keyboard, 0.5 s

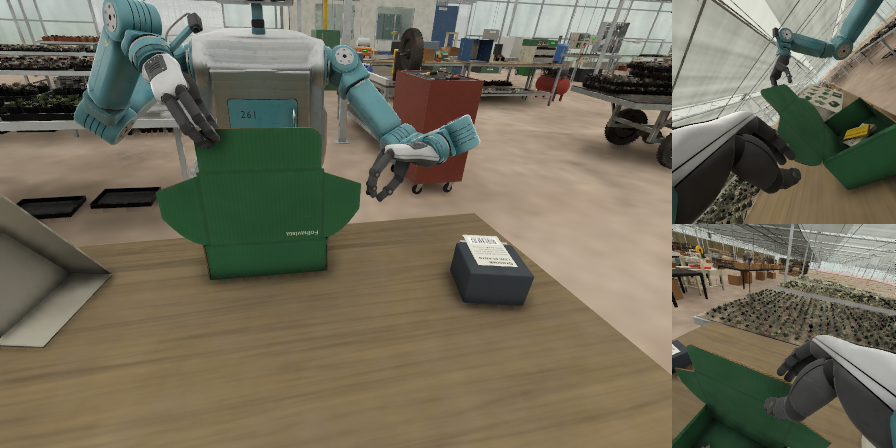R -202 158 578, 52 85 10, 18 0 -98, 36, tips 15 21 124, 21 72 125, 4 73 125. L 92 289 650, -50 82 -29, 70 58 41, 14, tips 15 -29 124, 21 -56 126, 4 -60 125. Base. Camera 1287, 2 49 87, 100 -3 0

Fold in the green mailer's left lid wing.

R> d95 f11 w17 x1 L> a22 f7 s45 x14 thumb 0 -7 0 index 0 3 0 middle 0 8 0
